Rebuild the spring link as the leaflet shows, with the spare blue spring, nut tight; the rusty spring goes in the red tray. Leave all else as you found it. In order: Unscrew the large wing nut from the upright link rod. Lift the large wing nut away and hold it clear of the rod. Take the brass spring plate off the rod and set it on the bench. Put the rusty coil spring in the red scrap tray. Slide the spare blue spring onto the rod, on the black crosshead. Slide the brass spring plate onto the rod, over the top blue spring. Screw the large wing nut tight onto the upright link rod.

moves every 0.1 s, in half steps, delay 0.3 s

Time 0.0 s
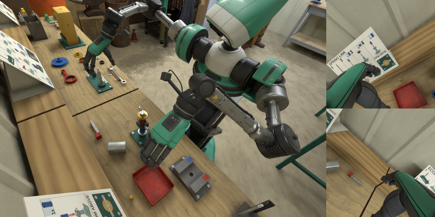C548 R440614412499600499429499430096t515488623i521606624m504606625r487607622l472604602e491574507 L508610312500600500572500569096t515512623i521394624m504394625r487393622l472396602e600603317

hold
R502492502 L502492502e495504505
R502476502e504474501 L502474502e486504512
R502456502e508454501 L503454504e479496521
R502448502e508444499 L502448502498500500500e477490525
R500448502e508440499 L500452500e480486527
R500462500e506444499 L500464498500500500500e483486527
R498480498e504456497 L498482498e485496524
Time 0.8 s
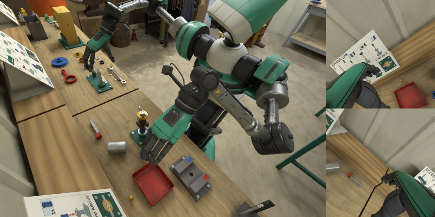C548 R441605412499600499429499430096t515488623i521606624m504606625r487607622l472604602e492566507 L509600313499600499572501569096t515512623i521394624m504394625r487393622l472396602e596603321

R497496496 L498498498e490508516
Le491510507
hold
hold
L500496502500500500500
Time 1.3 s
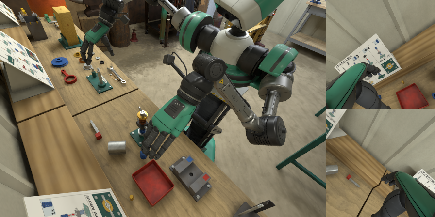C548 R441602412500600499429499430096t515488623i521606624m504606625r487607622l472604602e493557507 L509597312500600500572500569096t515512623i521394624m504394625r487393622l472396602e593602325

Le505490495
Le520470483
Le535452475
Le537446477
Le536444481
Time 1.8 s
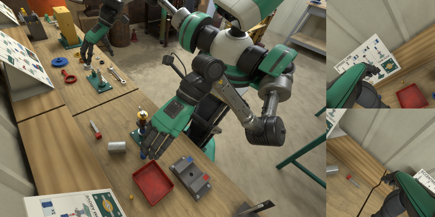C548 R440601412500600499429499430096t515488623i521606624m504606625r487607622l472604602e493558507 L508597313500600500572500569096t515512623i521394624m504394625r487393622l472396602e595600324

Le530444486
Le531442488
Le529440492
Le526442496
Le520450499
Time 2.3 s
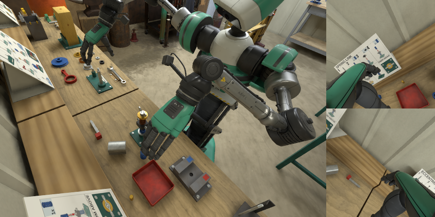C548 R441601412500600499429499430096t515488623i521606624m504606625r487607622l472604602e493557507 L508597312500600499572500569096t515512623i521394624m504394625r487393622l472396602e603585320

Re500500500 L502498500
hold
hold
hold
hold
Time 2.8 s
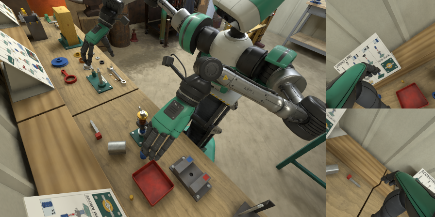C548 R440601411499600499429499430096t515488623i521606624m504606625r487607622l472604602e493557507 L508596312500600499572501569096t515512623i521394624m504394625r487393622l472396602e608575319

hold
Li501500500r500511501l500502501
Li502500500m501500500r500542494l502524507
Li502500500m502500500r502564467l506554496
Lr503552448l507562468
Lr502524453l504539454
Li501500500l502512463
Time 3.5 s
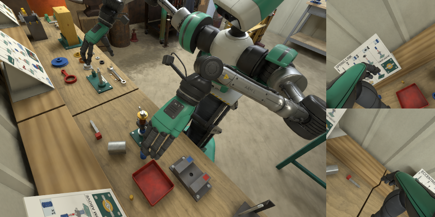C548 R440601411500600499429499430096t515488623i521606624m504606625r487607622l472604602e493558507 L508597312500600500572500569096t515512623i522395624m505394625r487421620l473410608e608575319

Lr500500493l500499483
Lr500500498
R500500502 Lr500500498
R499500506500502500500 Ll501500499
R500502514500504500500
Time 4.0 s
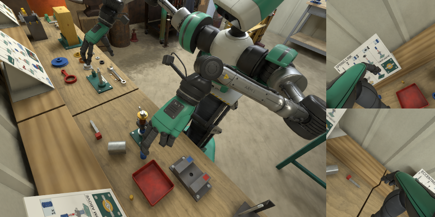C548 R440601411500600499429499430096t515488623i521606624m504606625r487607622l472604602e493558507 L508597312500600500572500569096t515512623i524395624m506394625r490460568l478461561e608575319

R501504522500506498500
R502506530502508498500e509514521
R503512536501512496500e511514523
R505514538501512496500e512522529
R511518537501512494500e510532531
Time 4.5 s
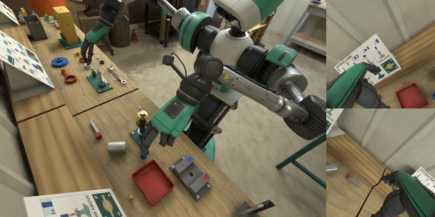C548 R440602415500600499427500432096t515488623i521606624m504606625r487607622l472604602e494560510 L508597312500600500572500569096t515512623i524395624m506394625r490460566l479461560e608575319

R517522534499512494500e510536529
R522526525499512494500e505542523
R525526517501510494500e500548518
R531526506501506494500e498548512
R536526495499504494500e495546505
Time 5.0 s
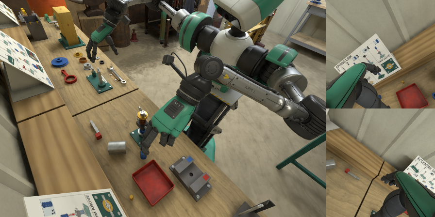C548 R443607424505600498420503441096t515488623i521606624m504606625r487607622l472604602e496569517 L508597312500600500572500569096t515512623i524395624m506394625r490460566l479461560e608575319

R542522484499502496500e490548499
R545518476499500496500e483548490
R546512467500496498500
R547508463502494502500e475542477
R547504461503494504500e476536473 Le498502498
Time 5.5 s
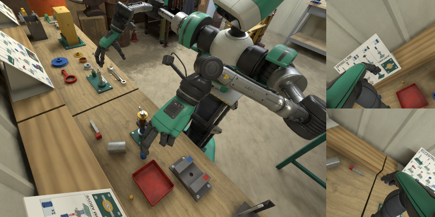C548 R452613423509600497417506444096t515488623i521606624m504606625r487607622l472604602e494581518 L508597312500600500572500569096t515512623i524395624m506394625r490460566l479461560e608575319

R545498461501494506500e476524471
R542496466501494506500e478516471
R538492468501494508500e480510472
R533492473501494508500e484502474
R527492478501494506500e487500482
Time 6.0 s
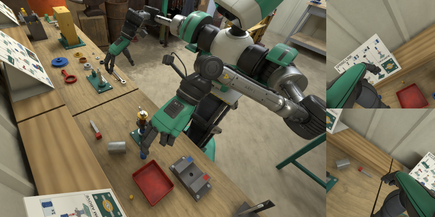C548 R464615414506600499420504441096t515488623i521606624m504606625r487607622l472604602e488589511 L508597312500600500572500569096t515512623i524395624m506394625r490460566l479461560e608576319

R520494485501496506500e490500483
R515496490e492502487
R505496495500498502500
R502498498
hold
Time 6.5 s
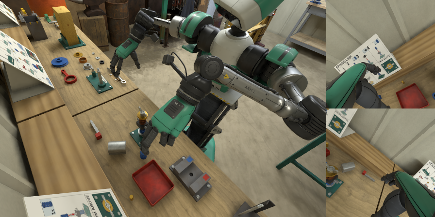C548 R471613408500600500422500437096t515488623i521606624m504606625r487607622l472604602e485590506 L509597312500600500572500569096t515512623i524395624m506394625r490460566l479461560e608576319

hold
R500498500
hold
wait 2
Ri501500500m501500500r500484501l500495502
Ri502500500r500456492l502471507
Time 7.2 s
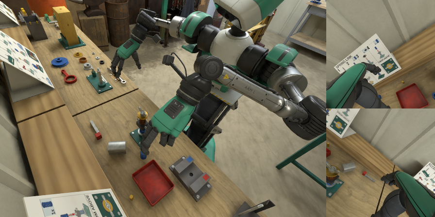C548 R471613408500600500423500437096t515488623i521606624m504606625r487607622l472604602e485589506 L508597312500600500572500569096t515512623i524395624m506394625r490460566l479461560e608576319

Rm502500500r502438465l506442491
Ri502500500r503452448l507441463
Rr503477457l505466455
Rr501496479l501493468
Rl500501487
Rt500501500i500496501m500498500r500501496l500500494 L502500500t500498500i500504501m500502500
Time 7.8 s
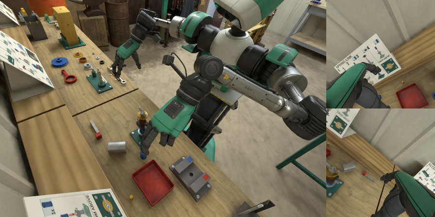C548 R471613408500600500423500437096t515488623i523605624m506606625r490541580l479540583e485589506 L508597312500600500572500569096t515512623i524395624m506394625r490460566l479461560e608576319

R504504483t500507501i500490501m500493500 L512512500t500493501i500510501m500507500
R507512463t500511501i500486501m500488500 L525530503502502500500t500489501i500515501m500512500
R511522434t500514501i500488500m500488500 L542550500502504500500t500486501i500512500m500512500
R512528413t500513500i500489500m500488500 L557566500500506500500t500488500i500504500m500512500
R517532401502500500500t500512500i500491500m500488500 L565576501500506500500t500496500i500503500m500505500
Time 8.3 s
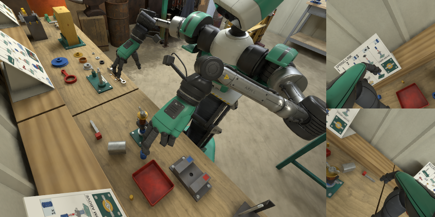C548 R472614404500600500423500436088t515494624i524595626m506600625r490540567l478539559e483591502 L511600313500600500572500569088t515506624i524405626m506400625r490460566l479461560e610577318

R518532397t500507500i500496500m500494500e476528388 L567578505502506500500t500499500i500501500m500501500
R518534397t500505500i500497500m500495500 L561570506502506500500t500499500i500502500m500502500
R516534399t500504500m500499500r500500499 L553560505500506498500i500501500e561516502
R514530409t500501500i500499500 L541546502
R511526422t500504500i500498500m500498500 L529534502
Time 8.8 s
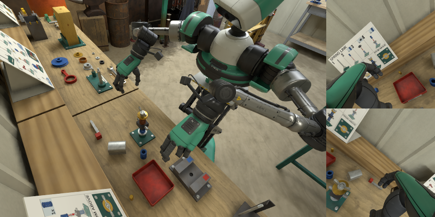C548 R476621382501600501423501437060t515509624i524584626m506585625r490540567l478539559e476600475 L525617313499600500576500565071t515496624i524411626m506410625r490460566l479461560e629587316

R510520438t500499500i500499500 L516520502502502500500
R508516454
R502510473t500499500i500501500
hold
R500500500
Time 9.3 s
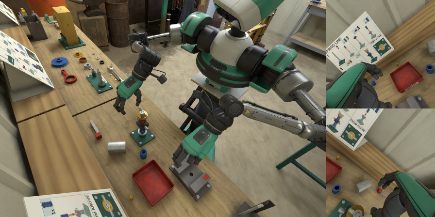C548 R479628362501600501423501437055t515512624i524582626m506583625r490540566l478539559e478604456 L533626314500600500577500563067t515494624i524412626m506412625r490460566l479461560e637588317

hold
hold
hold
R500516502498502500500
R502530502
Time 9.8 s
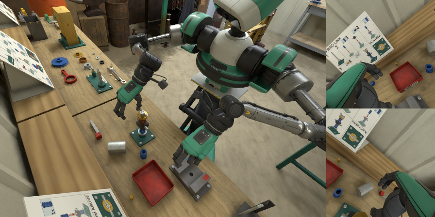C548 R479629360500600501423501437056t515512624i524582626m506582625r490540566l478539559e478604455 L533626314500600500577500563067t515494624i524412626m506412625r490460566l479461560e637588317

R506540497
R507536493e502508500
R515528490
R519514489
R525508492
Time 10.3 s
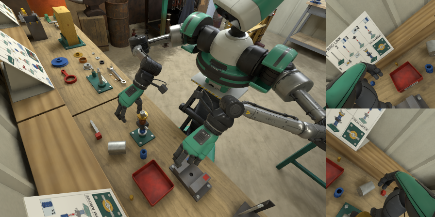C548 R480636359500600500422500437056t515512624i524582626m506582625r490540566l478539559e479607456 L533626314500600500577500563067t515494624i524412626m506412625r490460566l479461560e637588317

R528502498
R529498506
R530498514t501498500
R530500524t502496500
R523500533500500502500t502495500
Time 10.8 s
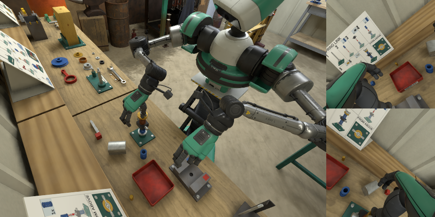C548 R486638358500600500422500437053t514514624i524582626m506582625r490540566l478539559e479608454 L533626314500600501577500563067t515494624i524412626m506412625r490460566l479461560e637588317

R508500545t501495500
R489498550t499495500
R463498541
R447500524t497496500
R443500494t496498500
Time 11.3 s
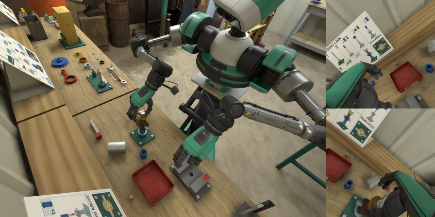C548 R489638367499600499422499437056t518512624i524582626m506582625r490540566l478539559e478608461 L533626314500600501577500563067t515494624i524412626m506412625r490460566l479461560e637588317

R449498467t496501500e500490482
R474498445t496504500e502492455
R502498439t497507500
R534498451t500508500
R555498472t504508501
